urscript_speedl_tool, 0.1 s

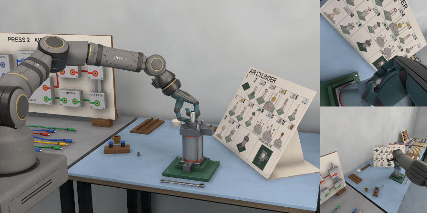R 79 466 1437, 0 99 -17, 99 2 11, 0, tips 17 29 91, 15 47 92, 5 37 56. Base. Camera 1414, -1 27 96, 100 2 0

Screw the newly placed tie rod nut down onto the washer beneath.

speedl(in_tool([-0.003, -0.004, 0.000, 0.22, -0.01, 1.26]), a=5)
rq_move(255)
set_thumb([0.000, 0.000, 0.000])
set_index([0.000, 0.000, 0.000])
set_middle([0.000, 0.000, 0.000])
set_base([0.000, 0.000, 0.00])
